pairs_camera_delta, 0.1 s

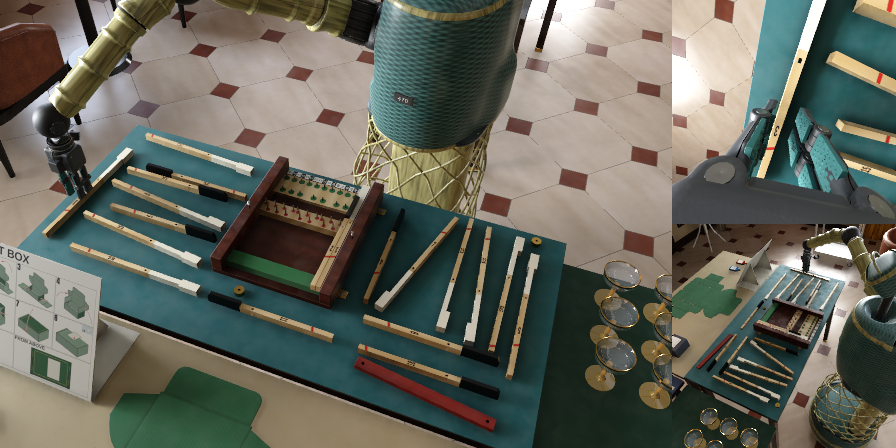R -713 -101 1708, -2 68 73, 93 29 -25, 26. Base. Camera 2050, 2 -68 -73

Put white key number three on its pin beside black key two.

position x=-6 y=+19 z=+12 rotation rx=+0.1 ry=+0.2 rz=+0.3 | base forward=+0 left=+0 turn_left=+0.0
